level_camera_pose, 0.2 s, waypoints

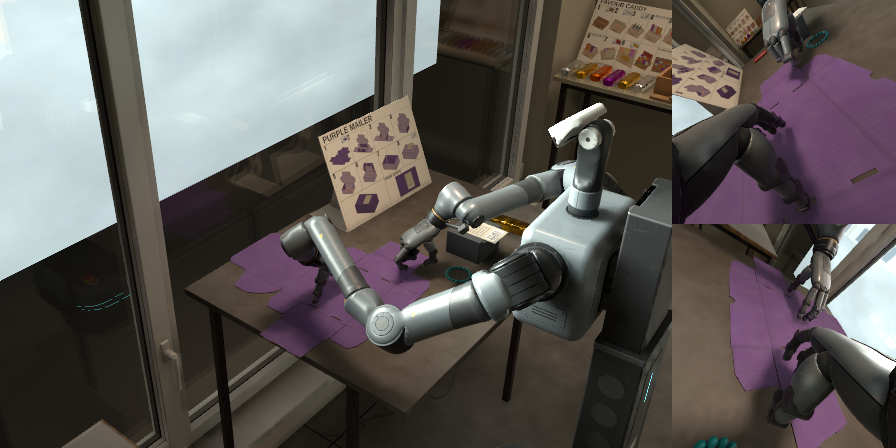R 214 1229 1768, -1 100 0, -98 -1 -21, 29, tips 17 15 108, 27 77 109, 6 44 75, -13 40 67. L -20 1232 1676, 0 100 1, -60 1 -80, 96, tips 17 13 122, 29 -106 123, 6 -107 125, -18 -107 121. Camera 1263, 0 53 85, 100 0 0
R553807692499600500402499479029t500500500i500500500m500500500r500500500 L495808669500600501440501420096t500500500i500500500m500500500r500500500

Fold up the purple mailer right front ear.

R553809692
